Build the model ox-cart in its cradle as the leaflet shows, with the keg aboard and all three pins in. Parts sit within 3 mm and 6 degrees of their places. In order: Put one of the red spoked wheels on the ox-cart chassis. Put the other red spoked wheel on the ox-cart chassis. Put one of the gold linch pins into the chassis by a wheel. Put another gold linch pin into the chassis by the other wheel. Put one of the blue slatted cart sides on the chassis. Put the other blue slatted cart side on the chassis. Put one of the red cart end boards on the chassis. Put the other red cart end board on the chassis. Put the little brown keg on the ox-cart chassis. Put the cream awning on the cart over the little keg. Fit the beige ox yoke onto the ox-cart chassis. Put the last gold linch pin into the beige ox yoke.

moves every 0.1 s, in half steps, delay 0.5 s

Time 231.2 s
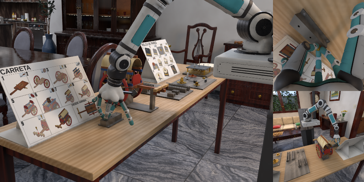C517 R467614532478597513442497418005t500489646i608465633m506508646r494509646l391465633e542472531

R580458559496536499500t500520486i494502504m489484488r511485488l505502503
R583462562497538497500t500521485m488484487r511484487l506502503
R584462563497538497500
R583462562497536497500l504501502
R583462562499536496500t500521486l504501502
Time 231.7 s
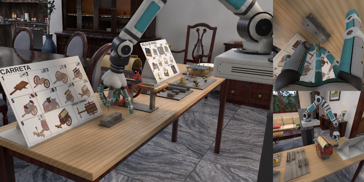C517 R472600535479597513435496424005t500489646i599468640m506508646r494509646l401468640e550461534

R584464563499538496500
R584464563500538497500
R583464562501538499500
R580468559501536499500
R576474557501536499500
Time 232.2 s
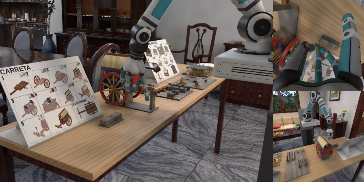C517 R494589552486598516413495452005t500489646i594469644m506508646r494509646l408470644e565447541

R567486552501534499500
R556500543501530499500
R535518527501524499500
R518528513501516499500
R507520504501508499500
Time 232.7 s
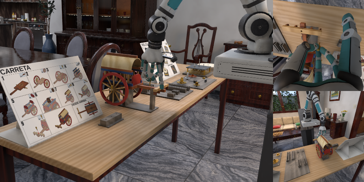C517 R517580569494598519401496485005t500489646i593470644m506508646r494509646l411471645e582437547

hold
hold
hold
hold
R500498500499500499500
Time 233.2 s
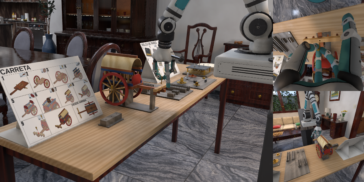C517 R529582578499598521401497511005t500489646i593470644m506508646r494509646l411471645e585436550

R500502500
R501506501499500499500
R501508501
R503510500
R504510501
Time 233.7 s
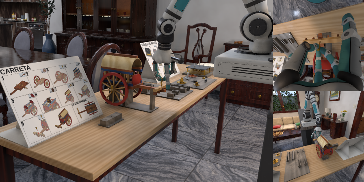C517 R529583578500598521401498512005t500489646i593470644m506508646r494509646l411471645e583437550

R504510501
R503510500m489483488r512484487
R503508500
R503508500
R504510501
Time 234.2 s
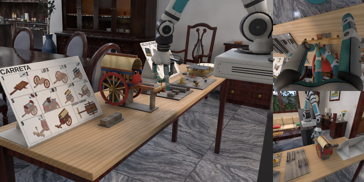C517 R529585578501598520401499512005t500489646i593470644m506508646r494509646l411471645e581438551

R503508503
hold
R503500500
hold
hold
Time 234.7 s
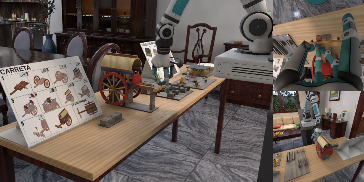C517 R529588578501598520401499512005t500489646i593470644m507508646r494509646l411471645e579439552

Rt500516490m491487491r508488491
R504498501t500506497m497496497r503496497
Rt500499500m500501500r500501500
hold
R503498500m501500500
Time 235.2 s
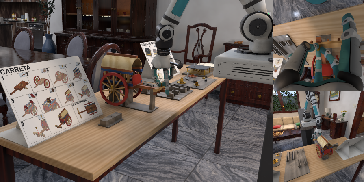C517 R529589578501598520401499512005t500489646i593470644m506508646r494509646l411471645e578439552

Rt500500499m501500499r500500499
Rt500497499m502502499r499502499
R501496501t500493500i506498496m504507500r496506500l492497496
R501484499t500489500i511497493m507511500r494508500l487496492
R503468494500500503500t500493501i514495490m505508501r495507501l487496492
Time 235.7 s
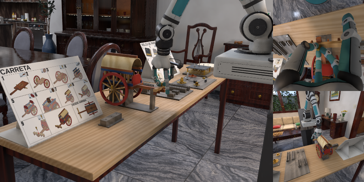C517 R529589578501598520401499512009t500487647i593470644m507509647r493510647l411471645e578439552

R504448493499500504500i510497492m502504501l487496491
R504432493499500507500i507498494l488496491
R503420494498500510500i506498495l491497493
R504416496497498511500
R504426504497498514500i503499497l498499498
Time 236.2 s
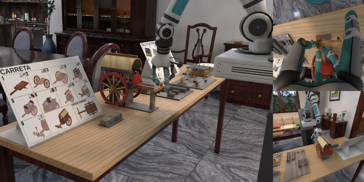C517 R529586578501598520401499512025t500478646i601467639m512517646r489516646l402468641e579439551

R504446513498498516500
R503480514498498513500
R503508509500500508500l499500498
R501514504499500504500
Rl497499497
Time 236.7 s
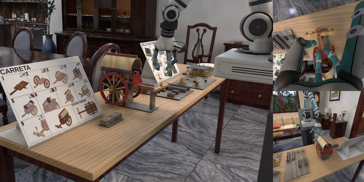C517 R529566576492598518401490511030t500477647i612464630m513519647r487519647l388464630e599431546

Rl498499498
hold
Rl497499497
hold
hold
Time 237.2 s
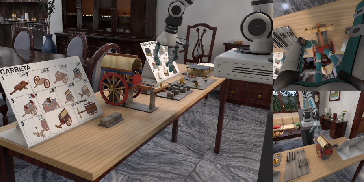C517 R529564578483597517402481510030t500477647i613463629m513519647r487519647l390465632e607430544

Rl497499497
hold
hold
hold
hold
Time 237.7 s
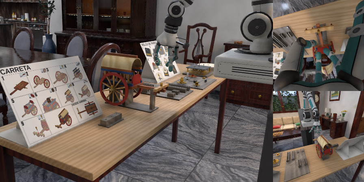C517 R529564578483597517402481510030t500477647i613463629m513519647r487519647l389464631e607430544

hold
hold
hold
hold
hold
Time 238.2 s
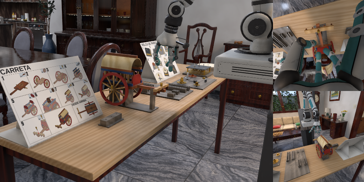C517 R529564578483597517402481510030t500477647i613463629m513519647r487519647l389464631e607430544

done
